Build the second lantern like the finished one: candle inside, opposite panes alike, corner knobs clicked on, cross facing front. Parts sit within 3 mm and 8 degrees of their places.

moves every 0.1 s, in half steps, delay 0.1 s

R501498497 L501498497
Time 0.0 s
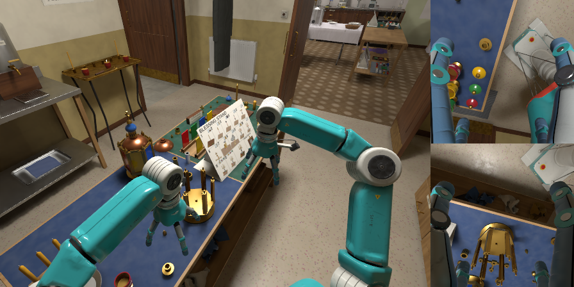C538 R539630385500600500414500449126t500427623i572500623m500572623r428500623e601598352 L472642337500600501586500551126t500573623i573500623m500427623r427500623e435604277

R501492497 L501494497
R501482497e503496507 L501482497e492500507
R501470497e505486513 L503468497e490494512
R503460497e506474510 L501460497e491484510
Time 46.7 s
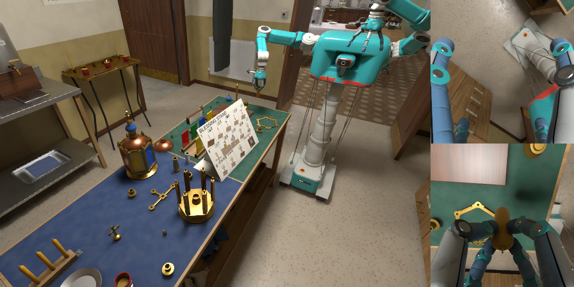C538 R580656616500600500595500530018t500485623i515500623m500516623r484500623e590586684 L692572547499600500415500552126t500573623i573500623m500427623r427500623e756552537

R502446405
R501446408
R500450412501500502500
R502458426
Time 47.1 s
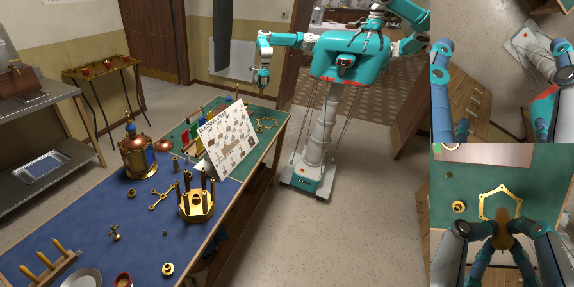C538 R580645596500600501595499531018t500485623i515500623m500516623r484500623e589588665 L692572547499600500415500552126t500573623i573500623m500427623r427500623e756552537

R503470445
R502482471
R501490491
hold
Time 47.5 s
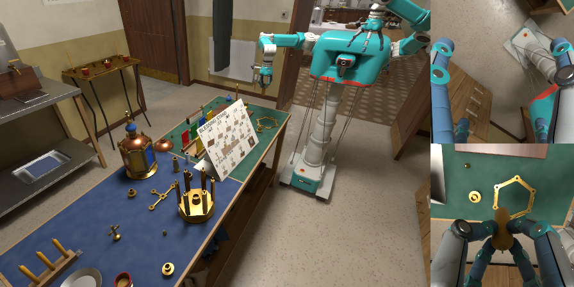C538 R581640585500600501595500531018t500485623i515500623m500516623r484500623e590588657 L692572547499600500415500552126t500573623i573500623m500427623r427500623e756552537

hold
hold
hold
B505500500
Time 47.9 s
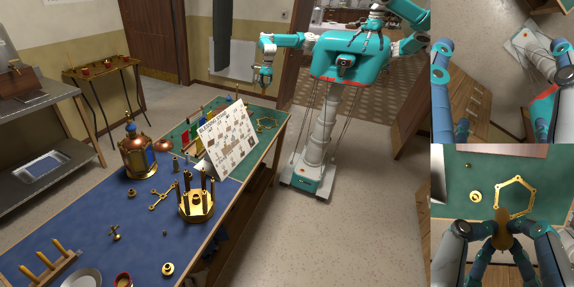C538 R581640585500600501595500531018t500485623i515500623m500516623r484500623e590588657 L692572547499600500415500552126t500573623i573500623m500427623r427500623e756552537

B511500500
B516500500
B522500501
B528500501
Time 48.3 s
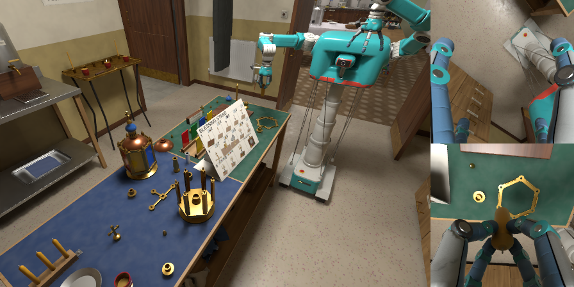C538 R578640581500600501595500531018t500485623i515500623m500516623r484500623e586588651 L689572542499600500415500552126t500573623i573500623m500427623r427500623e752552531

B533500501
B538500501
B544500502
B549500502
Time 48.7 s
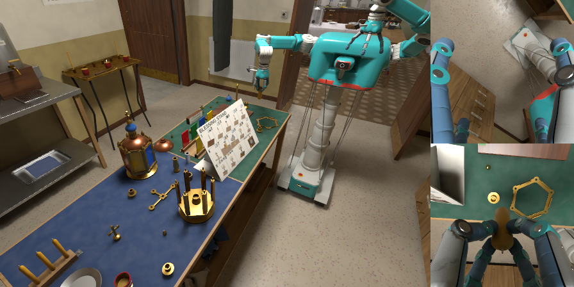C538 R571640570500600501595500531018t500485623i515500623m500516623r484500623e580588641 L682572531499600499415500552126t500573623i573500623m500427623r427500623e746552522

R499498498 B553500502
B557500503
B560501503
B563501502
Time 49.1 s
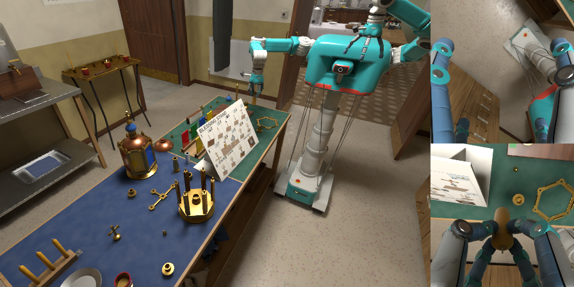C538 R558640547500600501595500531018t500485623i515500623m500516623r484500623e565588615 L669572509499600500414500552126t500573623i573500623m500427623r427500623e731552497

B566501500
B569501499
B571501499
B572501499
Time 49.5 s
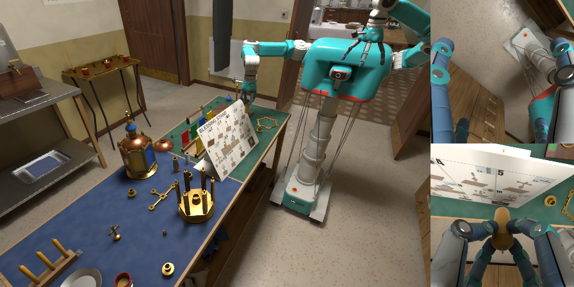C538 R543640521500600501595500532018t500485623i515500623m500516623r484500623e549588589 L655572484499600499414500551126t500573623i573500623m500427623r427500623e716552471

B573501499
B574500499
B575500499
B573500499
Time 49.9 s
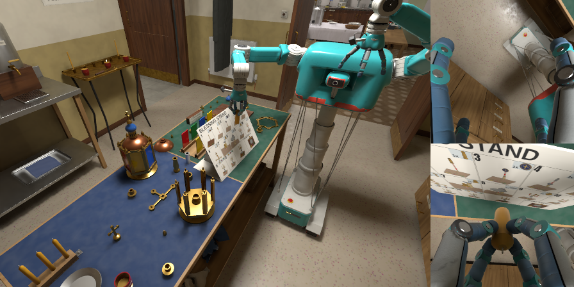C538 R527640492500600501595500532018t500485623i515500623m500516623r484500623e533588561 L639572456499600499414500551126t500573623i573500623m500427623r427500623e700552444

B572500500
B571500500
B570500501
B568500501
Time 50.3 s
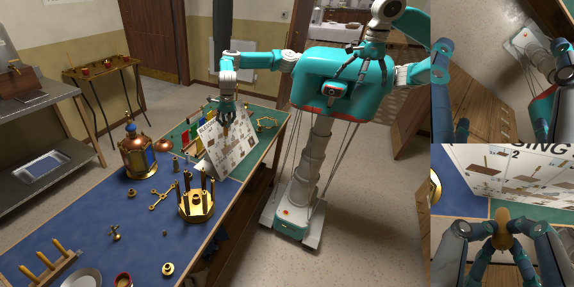C538 R511640465500600501595500532018t500485623i515500623m500516623r484500623e517588534 L623572429499600500414500551126t500573623i573500623m500427623r427500623e685552417

B565500501
B562500502
B559501502
B554501501
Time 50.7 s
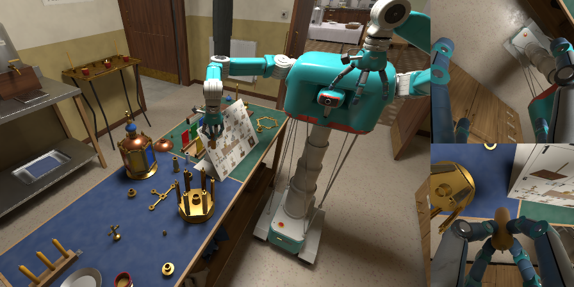C538 R498640443500600501595500532018t500485623i515500623m500516623r484500623e506588516 L610572407499600500414500551126t500573623i573500623m500427623r427500623e674552399

B550501499
B546501498
B541501498
B536501498
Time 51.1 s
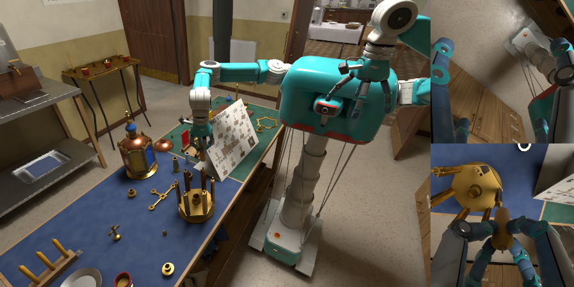C538 R487640421500600501594500533018t500485623i515500623m500516623r484500623e493588492 L599572386499600500413500550126t500573623i573500623m500427623r427500623e662552376

B531501497
B525501497
B520501496
B514500496
